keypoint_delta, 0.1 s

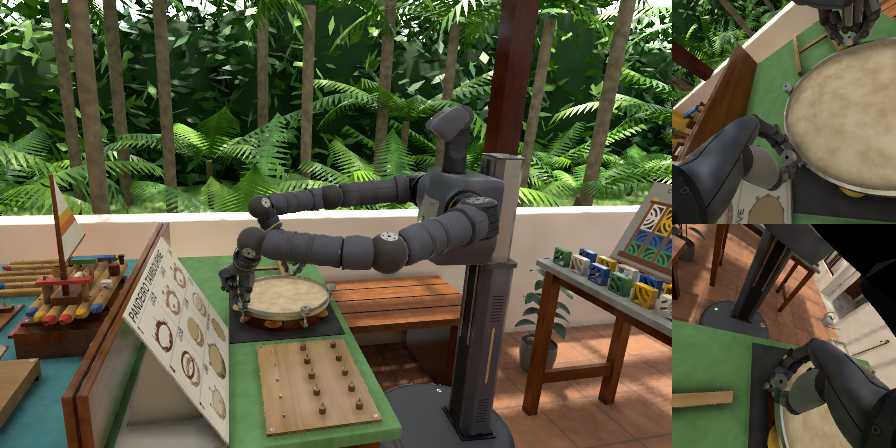R -120 511 1327, 0 100 0, 97 0 -26, 17, tips 15 30 124, 24 62 125, 6 61 125, -10 40 61, -21 40 55. L -226 510 1077, 0 100 0, 56 0 -83, 18, tips 15 -30 124, 23 -63 125, 7 -63 125, -10 -43 56, -22 -41 51. Base. Camera 581, 1 26 97, 100 -4 0

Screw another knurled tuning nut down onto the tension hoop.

R500500500516500502483500498t501516495i499493498m500491496r500500498l500500498 L500500500491501512508501487t499491497i499505499m500503499r500500500l501501501 B500500500
